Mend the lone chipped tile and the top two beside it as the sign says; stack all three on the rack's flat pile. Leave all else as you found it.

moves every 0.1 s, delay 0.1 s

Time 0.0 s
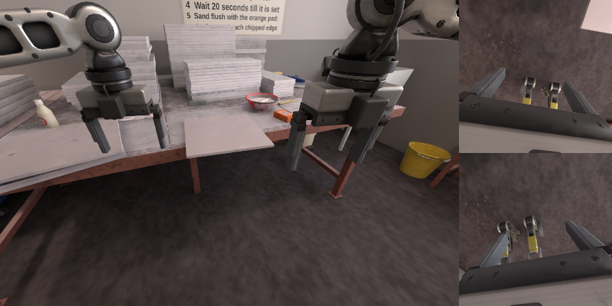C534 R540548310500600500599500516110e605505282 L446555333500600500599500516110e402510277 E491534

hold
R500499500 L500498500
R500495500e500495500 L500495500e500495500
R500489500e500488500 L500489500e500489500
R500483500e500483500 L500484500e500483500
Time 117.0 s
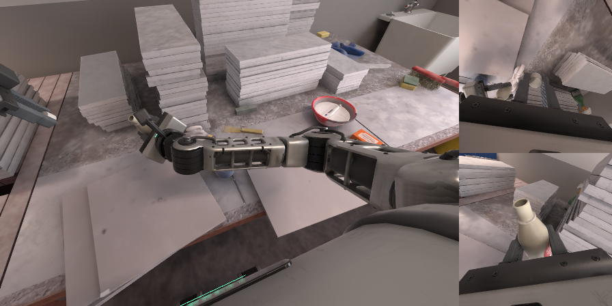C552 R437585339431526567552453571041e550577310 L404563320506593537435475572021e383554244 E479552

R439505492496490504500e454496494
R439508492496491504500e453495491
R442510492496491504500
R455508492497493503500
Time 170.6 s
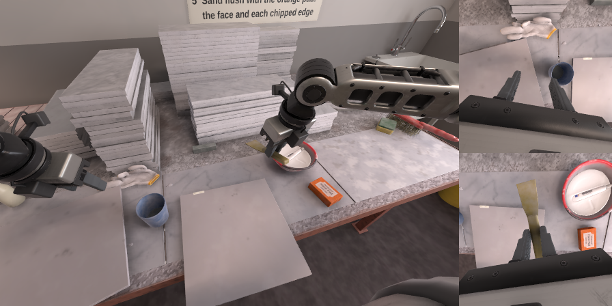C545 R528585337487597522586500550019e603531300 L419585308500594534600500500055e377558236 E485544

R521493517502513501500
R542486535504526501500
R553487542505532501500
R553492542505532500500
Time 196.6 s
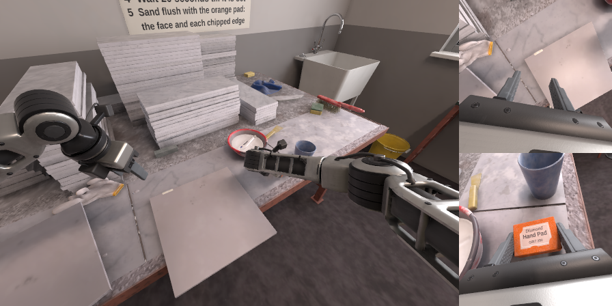C542 R549629374557564552568500426075e566565300 L437586323507594534598500480055e381558262 E498542

R476474486500487500497 L452499498500489500500
R458480476500479500500e516488501 L455499498500489500500
R448485471500474500497e511490501 L472499499500493500500
R445487469500472500500e506493501 L490500500
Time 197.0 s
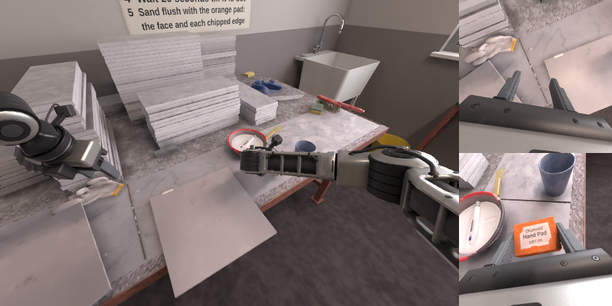C542 R539620368546564561580500440074e573560301 L420586323502594534600500494055e374552250 E498542

R443490470500472500497e499495502
R441492473500473500500e491496504
R438496477500475500500e482499505
R437500482499477500497e476501505
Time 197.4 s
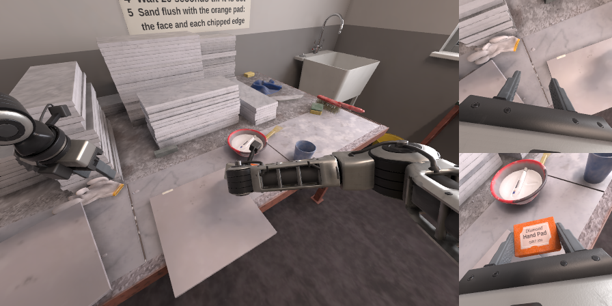C542 R512615354514564576598500481074e573558301 L417586323502594534600500496055e374551249 E498542

R436503487500478500500e470504504
R435506490500479500500e466504503
R434508490500480500500e463502502
R434507491500480500497e462504499
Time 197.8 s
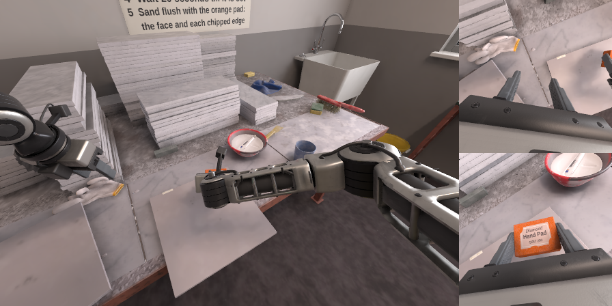C542 R484617349490564576599500513073e560559303 L418585323501594534600500496055e374551249 E498542

R434507491500480500500e461503497
R436508491500481500500e461504494
R445512492500483500500e465505492
R457517493499487501500e471509490
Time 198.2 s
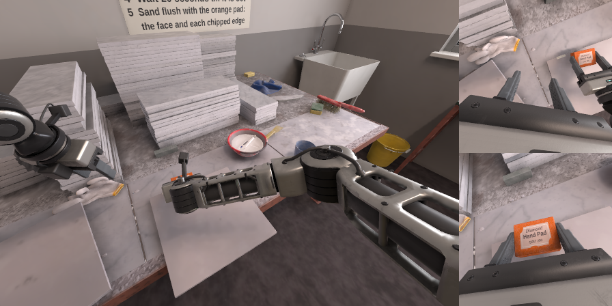C542 R456620345469564570591499541073e543560302 L418585323501594534600500496055e374551249 E498542

R477520496499493501500e482510491
R491520497
R487512493
R480504489500500500500
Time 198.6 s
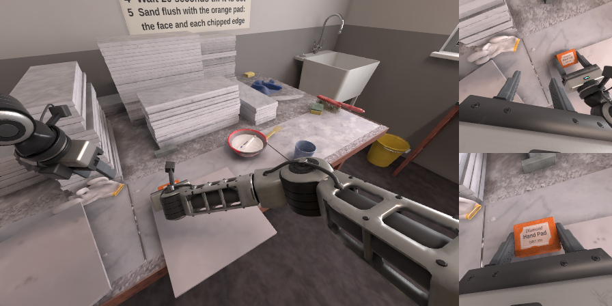C542 R446627343462564567587500549073e533564298 L418586323501594534600500496055e373551249 E498542

R498504498
R520504510
R509504505e505499503
R486504493e484501494
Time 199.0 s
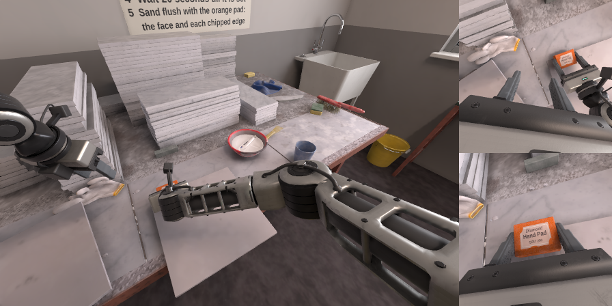C542 R446627343462564567587500549073e533565298 L418586323501594534600500496055e373551249 E498542

R495504497e495501498
R518504509e516499506
R509504505e505500502
R487504493
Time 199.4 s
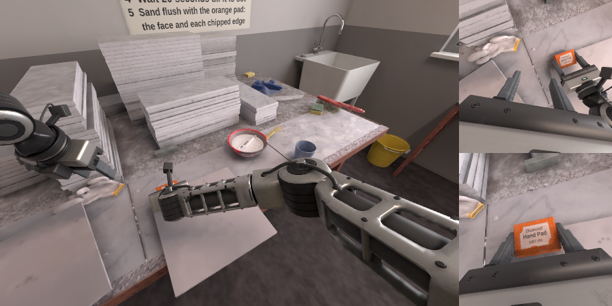C542 R446627343462564567587500549073e533564298 L418585323502594534600500495055e373551249 E498542

R495504496
R517504508
R509504505
R487504493
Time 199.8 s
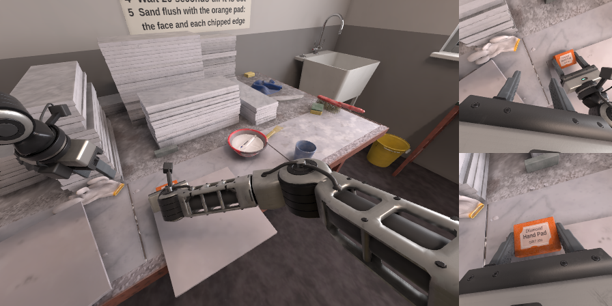C542 R446627343462564567587500549073e533565298 L418585323502594534600500495055e373551249 E498542

R495504497e495500498
R517504509e514495507
R509504505
R487504492
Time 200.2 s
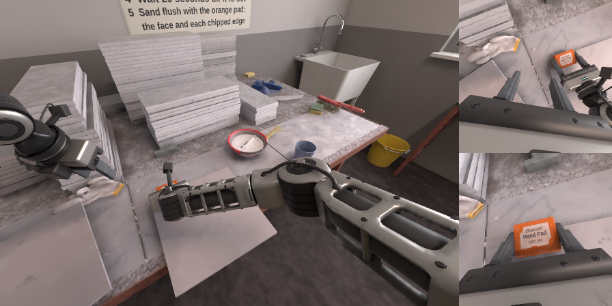C542 R446627343462564567587500549073e532564298 L418585323502594534600500495055e373551249 E498542

R495504496
R519501510
R518487510
R498472499e502483508
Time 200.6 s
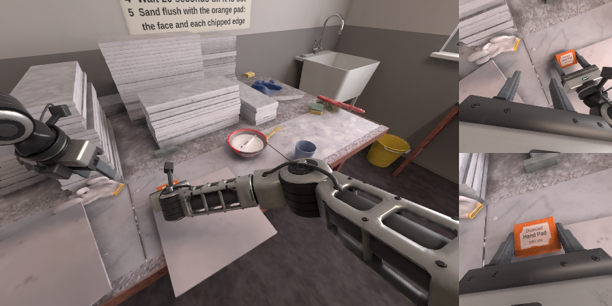C542 R446627343462564567587500550073e534565298 L418585323502594534600500496055e374551249 E498542

R489476494 L499500499
hold
R501499501
hold
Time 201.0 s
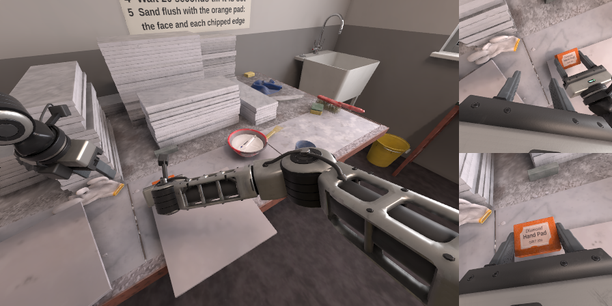C542 R445619342462564567587500549073e533560300 L418585323502594534600500496055e374551249 E498542

R504498500 L503498500500501500500
R526492498497501499500 L520488501500505500500
R550485496495503498500e546485515 L538480501500509500500
R562481494494504497500e556480514 L548495502500511500500
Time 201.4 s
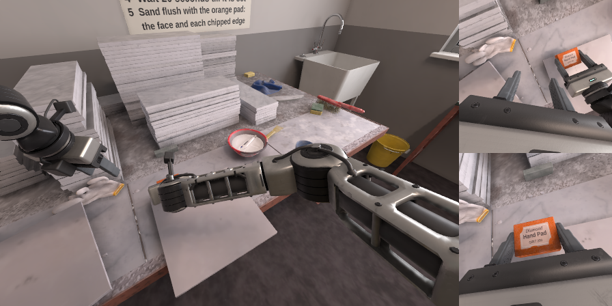C542 R452617341464566565588500548073e538559302 L423582323503594534600500491055e375552252 E498542

R563481493493504497500e557479509 L545516502500511500500
R562481493492504497500e556478504 L527518501500507500500
R563481493493503497500e556478498 L510507500
R563480493493503496500e555478493
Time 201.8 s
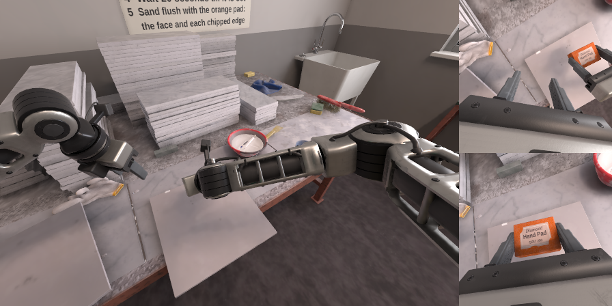C542 R479608338470574560590501543073e562550305 L438586324507594533598500478055e381558262 E498542

R563481493493504497500e554476488
R562481493493504497500e553476483
R563481493493504497500e552477477
R563480493493504497500e552478471
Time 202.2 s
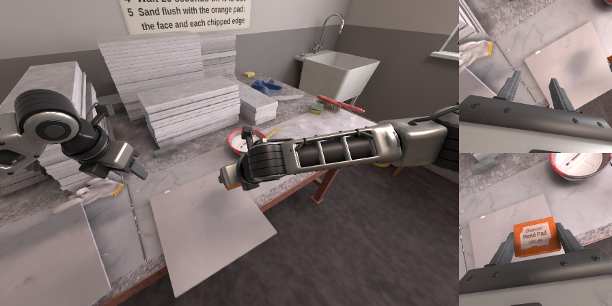C542 R505600335476581554592501538073e585540301 L438586324508594533598500478055e382559262 E498542

R563480493493503496500
R562480493493503496500
R562480493493504497500
R563480492493504497500
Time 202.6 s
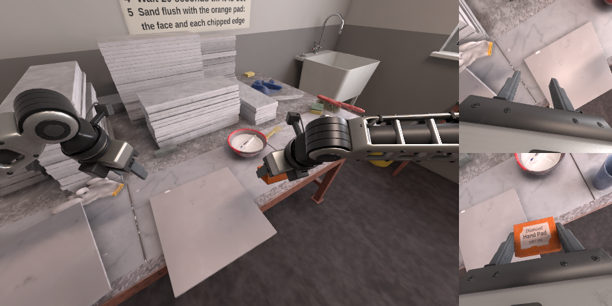C542 R532591332483587547594500534073e607532286 L438585324508594533598500478055e382559262 E498542

R559482492493503497500
R537489495495502498500
R513496499
hold
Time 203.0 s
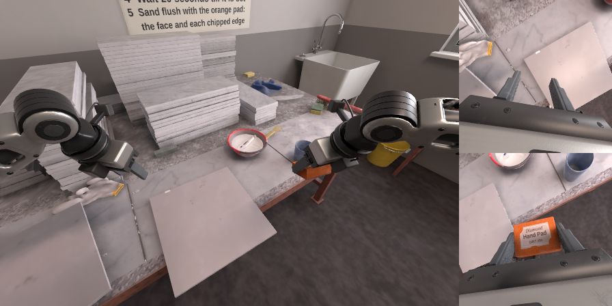C542 R551585330487590541595500530073e619530270 L438585324507594534598500478055e381559262 E498542

hold
B499500499
B491500495
B477500487
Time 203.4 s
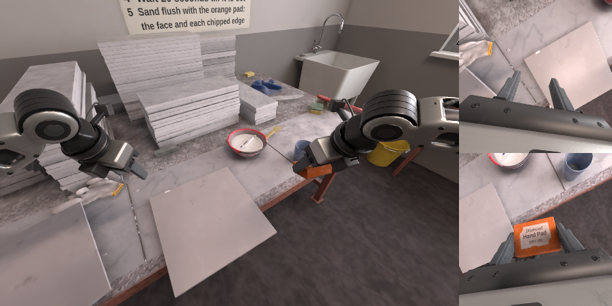C542 R551585330487591540595500530073e619530270 L438586324507594533598500478055e381559262 E498542

B462501478
R502499497 B451501471
R501499498e500496499 B445502468
B444502468
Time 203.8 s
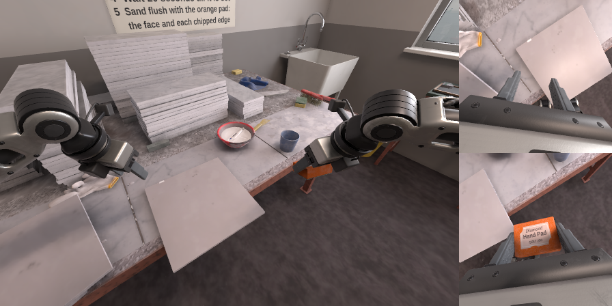C542 R552585330487591540595500530073e618530274 L438586324507594533598500478055e381559264 E498542

B449501470
B459501476
B473501484
R499501503 B489500494
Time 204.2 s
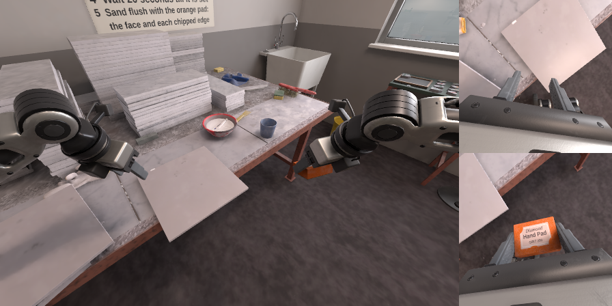C542 R551585330487590541595500530073e619529272 L438585324507594534598500478055e381559264 E498542

B494500506
B488500519
B476499532
R498498497 L498498496 B465498544
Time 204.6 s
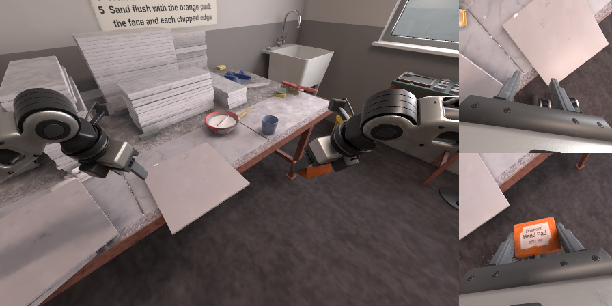C543 R551585330487591540595500530073e620528269 L438586323507594533598500478055e382558264 E498542

B456498554
B449498563
B444497570
B441496574
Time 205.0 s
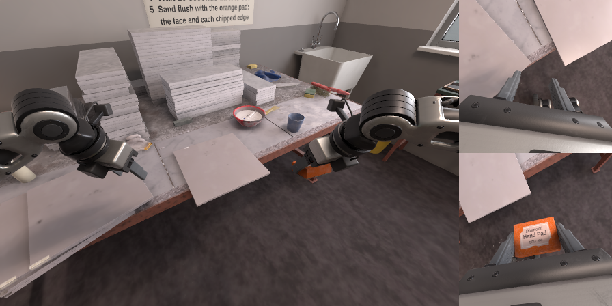C542 R551585330487591540595500530073e620528270 L438585323508594533598500478055e383558268 E498542

L500500499 B440495576
R500500500 B440496575
B443496572
B447497567
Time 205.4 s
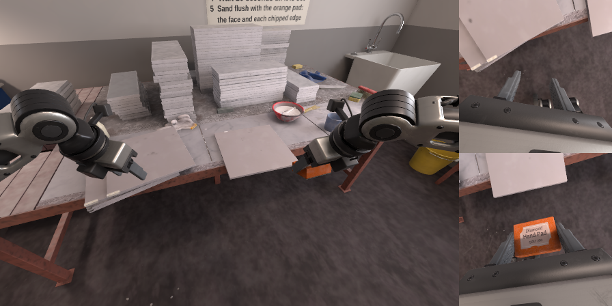C542 R551585330487591540595500530073e620528270 L438585323508594534598500478055e382558268 E498542

L501500501 B453497560
B460498551
R501500500 L501500501 B469498539
B479499527
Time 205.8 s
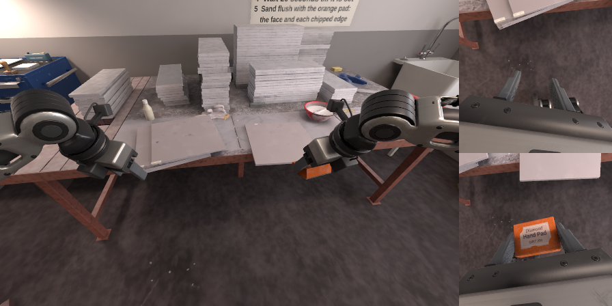C542 R551585330487591541595500530073e620528270 L438585323508594534598500478055e382558266 E498542

B490500514
R501501501 L501501502 B501500508
B511500513
B521501527
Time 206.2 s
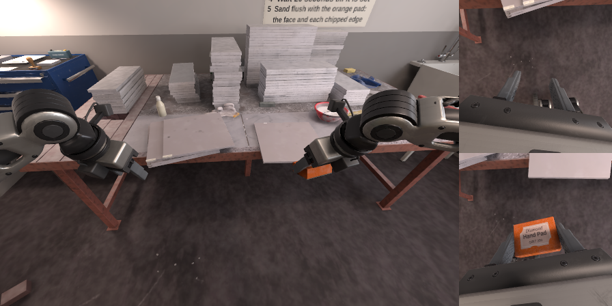C542 R551585330487590541595500530073e619529269 L438585324508594534598500478055e382559262 E498542

B530502541
R498500502 L498501501 B538502554
B544502563
L499501500 B549503570
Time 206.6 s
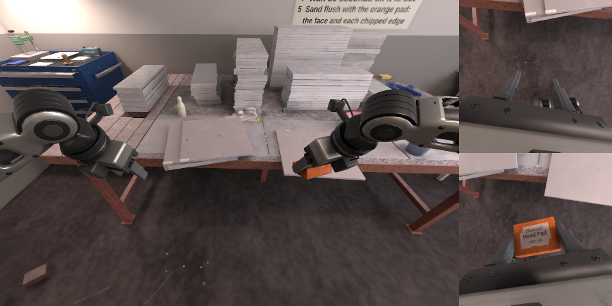C542 R551585330487591540595500530073e620529265 L438585324507594534598500478055e382558263 E498542

R499500500 B552504574
B553504575
B552504573
B548503569
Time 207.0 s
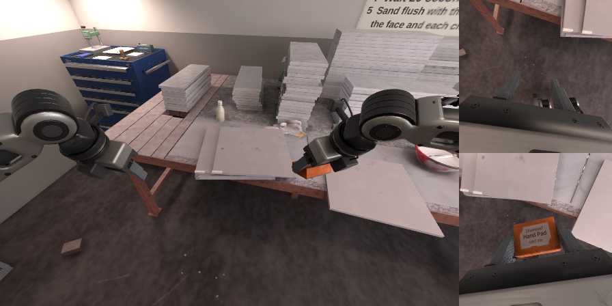C542 R551585330487591540595500530073e620528264 L438586323507594533598500478055e382558262 E498542

B543502562
L500499499 B537502552
B529501540
B519501527
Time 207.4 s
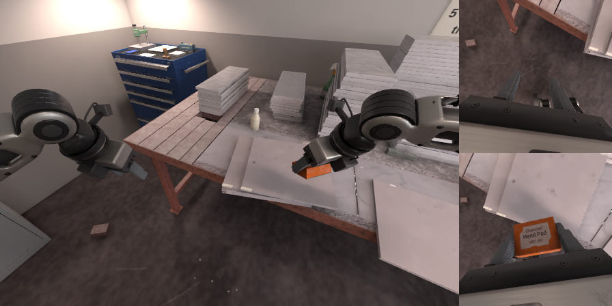C542 R551585330487591540595500530073e620528266 L438585323508594533598500478055e382558262 E498542

R501499498 L501499499 B509500513
R502499498 L502499499
hold
hold
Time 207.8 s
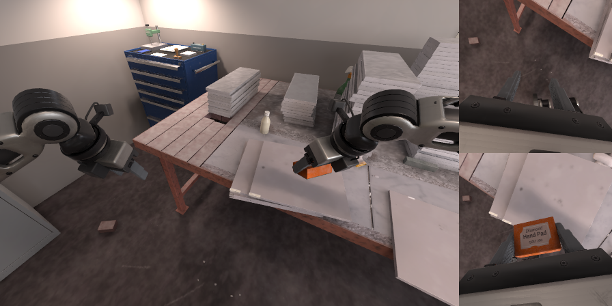C542 R551585330487591540595500530073e619529270 L438585323508594533598500478055e381559262 E498542

hold
hold
E488504
E467511
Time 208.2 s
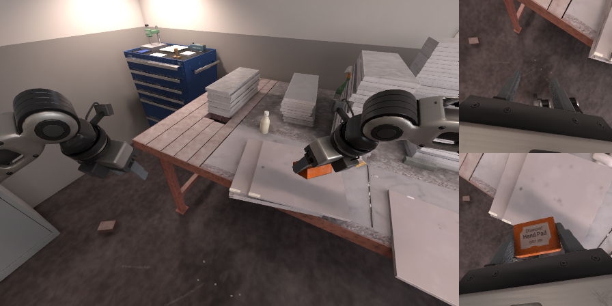C542 R551585330487591540595500530073e619529270 L438585323507594534598500478055e381559262 E497542

E446517
E441518
E457513
hold
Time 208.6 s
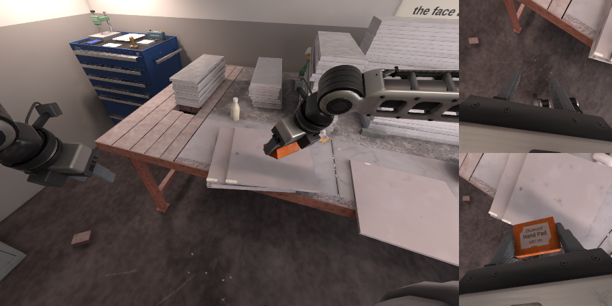C546 R529584339479591537587500549073e608527294 L420584310500594534600500499055e377557238 E486545

hold
hold
hold
hold
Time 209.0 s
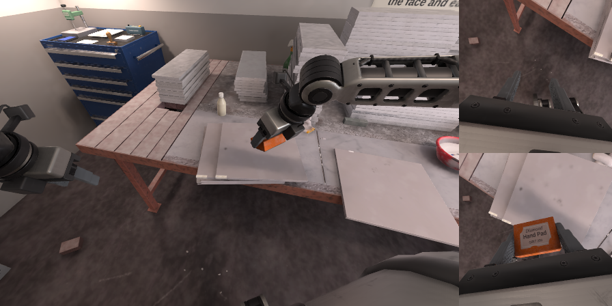C547 R524583341477591536585500553073e605527300 L416584306499594534600500504055e377557232 E483546

hold
R478513500505507501500
R457526500510514502500
R446532500512517503500
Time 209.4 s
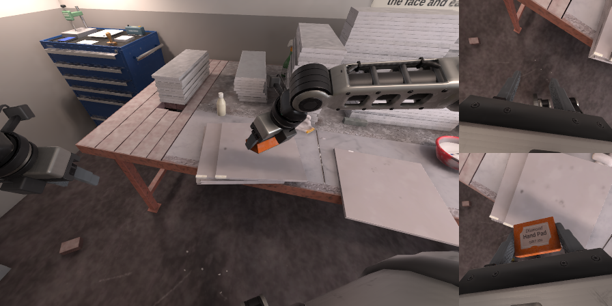C547 R518587341479589542588498547073e601527303 L416584306499594534600500504055e376557232 E483546

R447531500513518504500
R448530499513517504500e428529530
R448530499513517504500e424530521
R448530499513517504500e422534510
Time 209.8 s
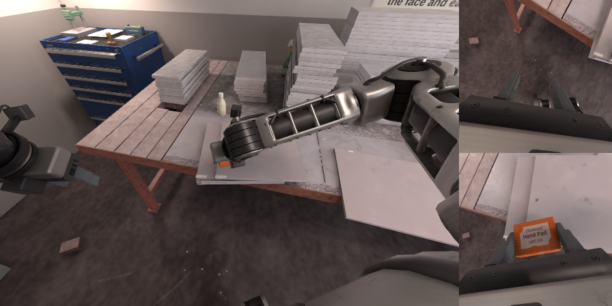C547 R495601341489578561597496523073e574537319 L416584306499594534600500504055e377557232 E483546

R450531498513517504500e424537499
R457531498511514503500
R467531498508511502500
R483528499505506501500
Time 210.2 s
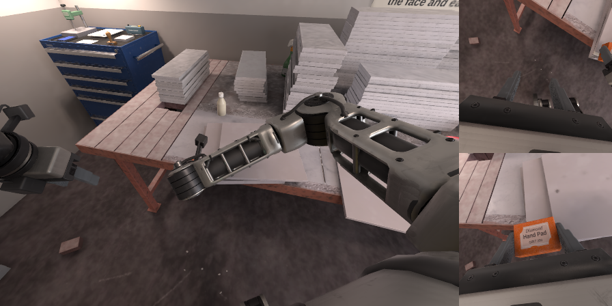C547 R476614340501566575600499500073e543551319 L416584306499594534600500504055e377557232 E483546

R495522502
R501512516e500502499
R502504524e503494503
R502504503499500500500
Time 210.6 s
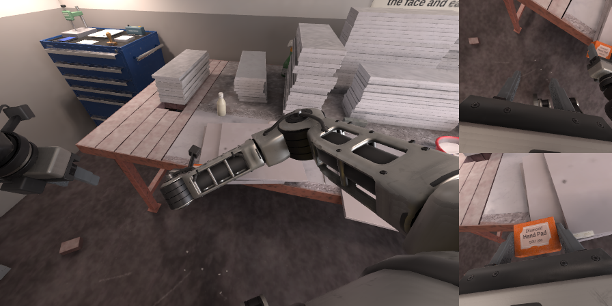C547 R472620343503564577600500496073e536558316 L416584306499594534600500504055e377557232 E483546

R501504480
R501504493
R502504518
R502504507
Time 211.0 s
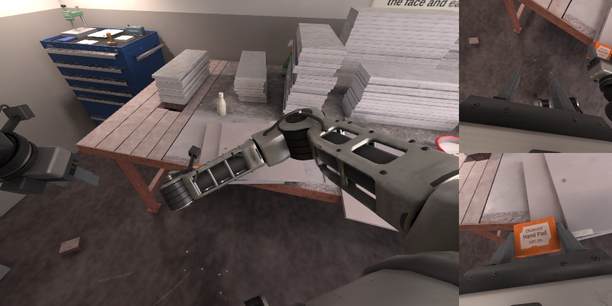C547 R473620343503564577600500496073e536558317 L416584306499594534600500504055e377557233 E483546

R501504482e497503498
R500504493e499499500
R502504518
R502504507
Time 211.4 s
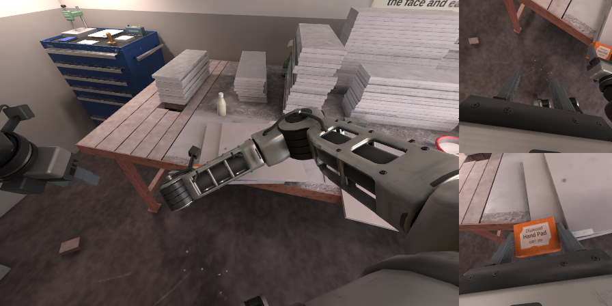C547 R472620343503564577600500496073e535558317 L416584306499594534600500504055e377557233 E483546

R501504482
R501504493
R502504518e503496502
R502504507e501497501
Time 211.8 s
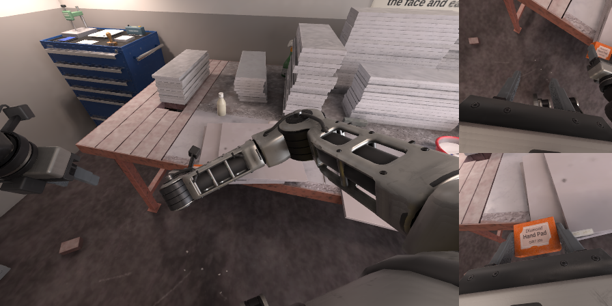C547 R473620343503564577600500496073e536558317 L416584306499594534600500504055e377557233 E483546

R501504482e497503498
R501504493
R502504518
R502504507
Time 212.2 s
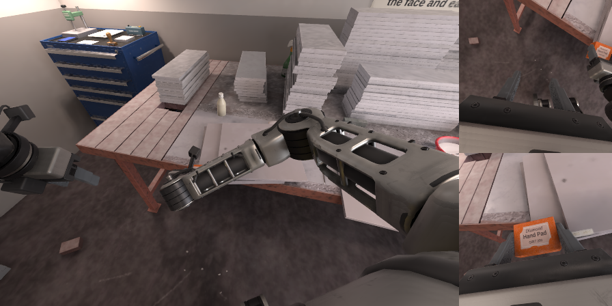C547 R473621344503564577600500496073e535558317 L416584306499594534600500504055e377557232 E483546

R501501480
R500487483e500495502
R501472505e506481508
R502476513
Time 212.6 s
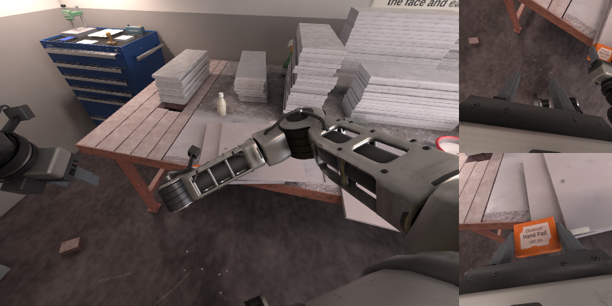C547 R473619340503564577600500496073e536557317 L416584306499594534600500504055e377557232 E483546

R501491506
hold
R500499500
R504499499
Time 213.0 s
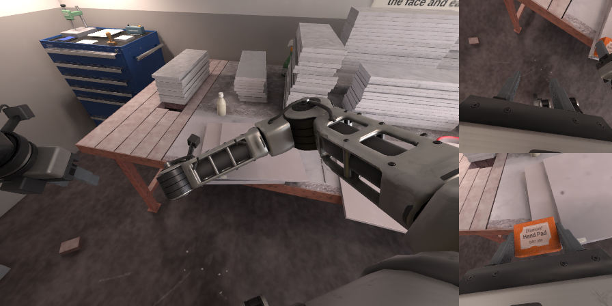C547 R473612343503565576600500496073e537553318 L416584306499594534600500504055e377557232 E483546

R521497494
R539497489
R540505489500501500500e532500503
R531514491e522503500
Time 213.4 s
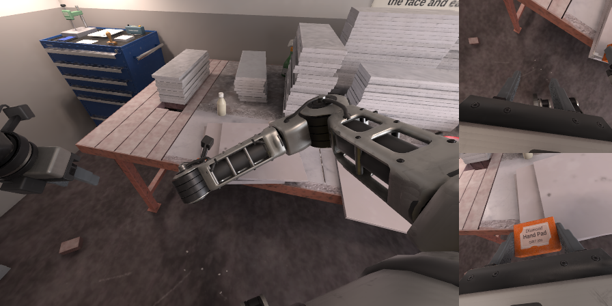C547 R484612340503564576600500496073e545553319 L416584306499594534600500504055e377557232 E483546

R516518495e510507498
R505517501e502508498
R501511515e502501500
R501504524
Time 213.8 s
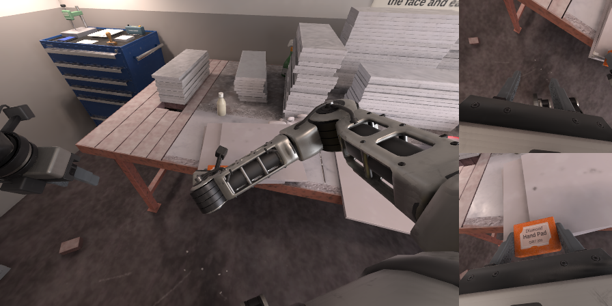C547 R490618339504564577600500495073e551555319 L416584306499594534600500504055e377557232 E483546

R501504504
R500504479
R499504492
R501504518e503494502
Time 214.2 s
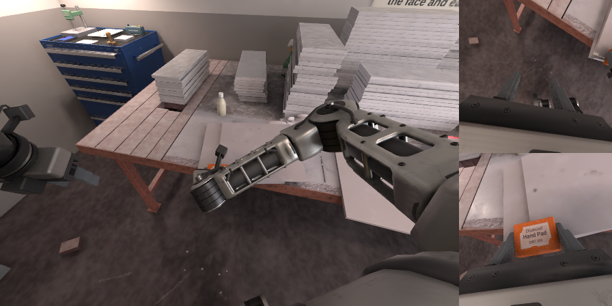C547 R490618339504564577600500495073e551555319 L416584306499594534600500504055e377557232 E483546

R501504507
R500504482
R500504492
R501504517
